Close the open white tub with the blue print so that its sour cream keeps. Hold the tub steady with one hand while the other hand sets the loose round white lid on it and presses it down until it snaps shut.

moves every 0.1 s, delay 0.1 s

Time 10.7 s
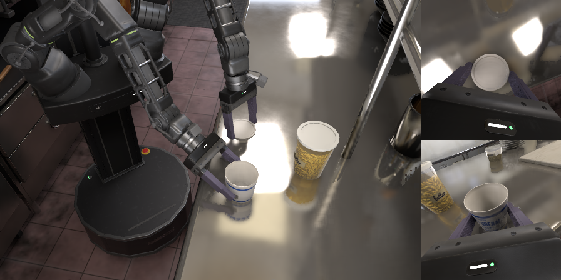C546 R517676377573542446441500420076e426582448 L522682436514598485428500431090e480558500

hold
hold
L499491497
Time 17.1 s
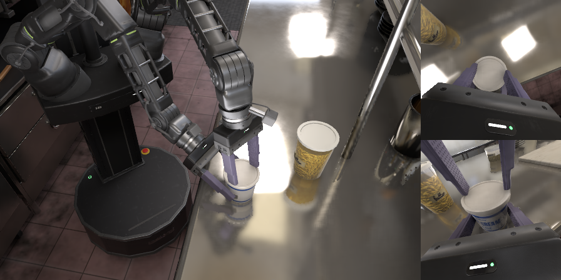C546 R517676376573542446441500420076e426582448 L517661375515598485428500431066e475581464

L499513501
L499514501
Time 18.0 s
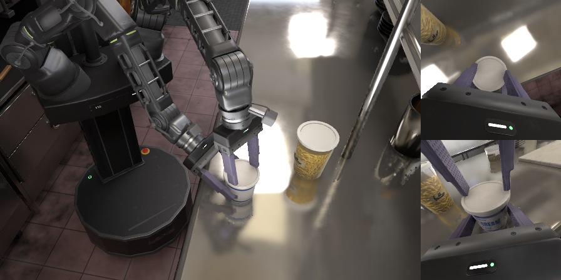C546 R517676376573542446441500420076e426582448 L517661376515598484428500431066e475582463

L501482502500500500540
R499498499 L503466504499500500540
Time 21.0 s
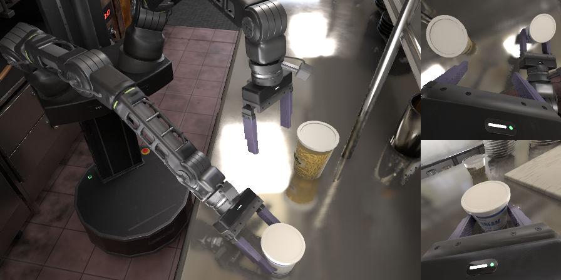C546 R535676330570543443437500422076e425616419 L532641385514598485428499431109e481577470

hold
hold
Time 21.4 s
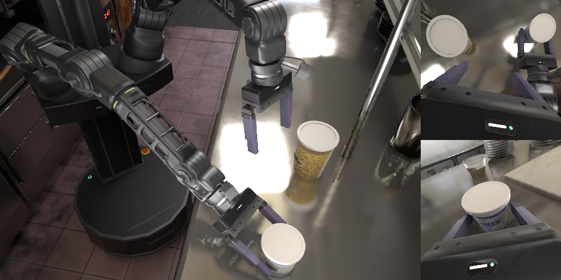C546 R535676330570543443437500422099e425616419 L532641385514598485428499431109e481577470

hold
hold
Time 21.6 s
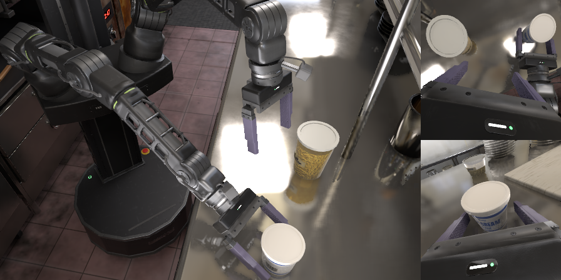C546 R535676330570543443437500422110e425616419 L532641385514598485428499431109e481578470

hold
R495497505
R487493511
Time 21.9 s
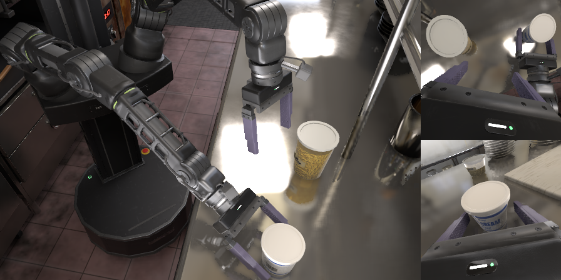C546 R534676330570543443437500422110e425616419 L532641385514598485428499431109e481578470

R479487517
R471484522
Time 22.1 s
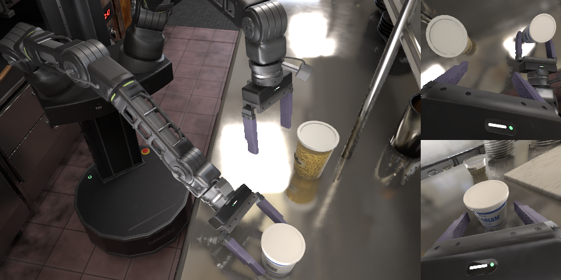C546 R531674333571542443437500422110e425609420 L532641385514598485428499431109e481578470

R468483525
R470484524
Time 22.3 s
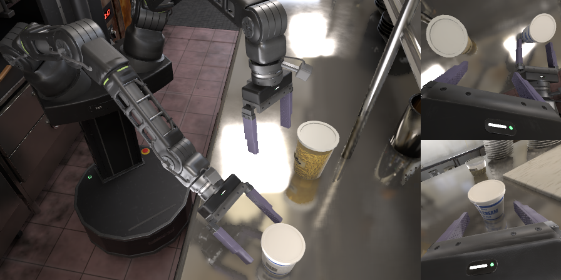C546 R524671338571542443437500422110e423598423 L532641385514598485428499431109e481578470

R473486520
R477488517
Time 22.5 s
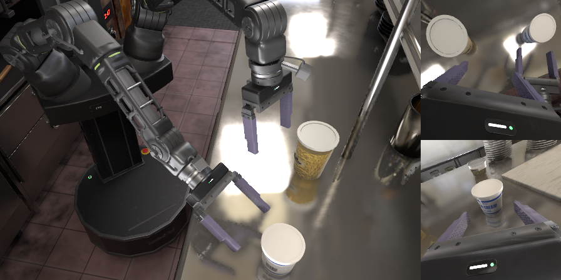C546 R520668342571542443437501422110e420589426 L532641385514598485428499431109e481578470

R484492512
R493496506
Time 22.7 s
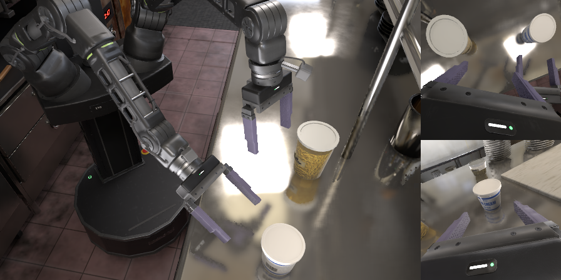C546 R514665347571542443437500422110e418583429 L532641385514598485428499431109e481578470

hold
hold
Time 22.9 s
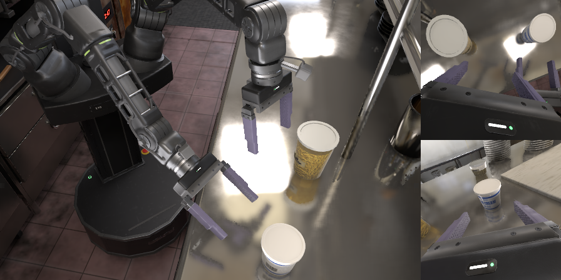C546 R513665347571543443437500422110e417581429 L532641385514598485428499431109e481578470

hold
hold
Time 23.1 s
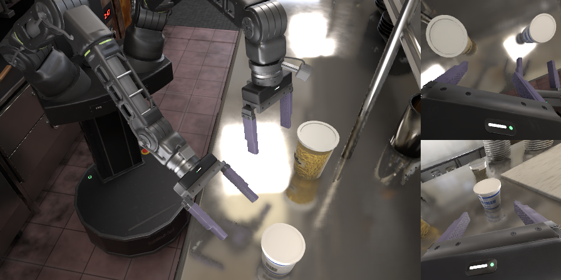C546 R513665347570543443437500422110e417581429 L532641385514598485428499431109e481578470

hold
R499499500
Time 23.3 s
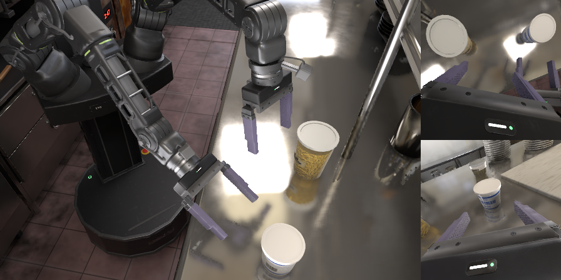C546 R513665347570543443437500422110e417581429 L532641385514598485428499431109e481578470

hold
hold
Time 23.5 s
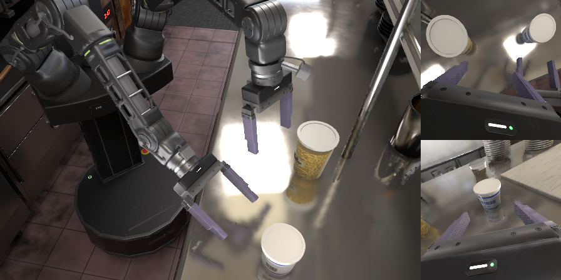C546 R513665347570543443437500422110e417581429 L532641385514598485428499431109e481578470

hold
hold
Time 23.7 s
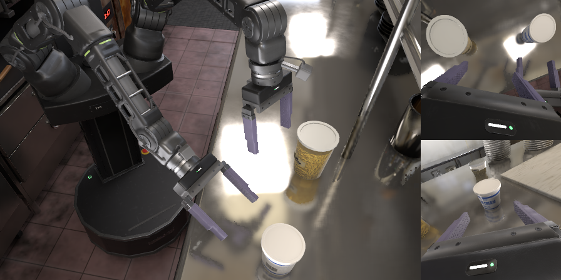C546 R513665347570543443437500422110e417581429 L532641385514598485428499431109e481578470

done
